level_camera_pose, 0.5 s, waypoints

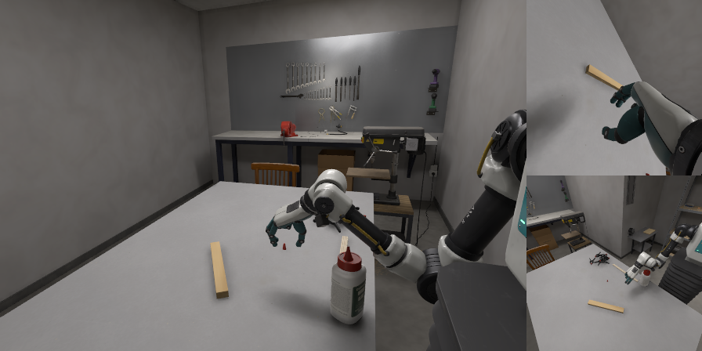R 54 418 752, 0 95 30, -98 -6 17, 51, tips 15 14 124, 23 81 126, 6 80 125, -10 40 66, -21 39 59. Camera 573, -1 28 96, 100 3 0
R514605438500595530402494517051t500500500i500500500m500500500r500500500l500500500

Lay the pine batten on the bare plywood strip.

R483610434494587549400496494052t500499500l500500499
